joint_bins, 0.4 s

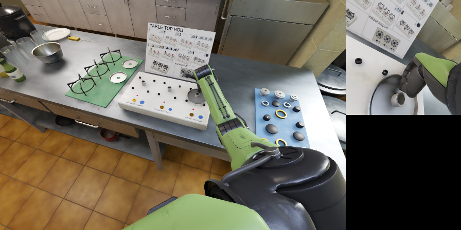R joints 30 27 71 -76 44, 597 -443 60, -1 3 -100, 62 -79 -3, 0, tips 18 39 106, 19 53 108, 6 45 64, -10 42 56. Torso joints 812. Base. Head -26 54. Camera 115 -32 677, 52 -25 -81, -44 -90 0

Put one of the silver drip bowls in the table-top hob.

128 128 129 127 128 25 128 120 129 127 137 128 128 128 131 128 127 131 128 128 128 128 128 128
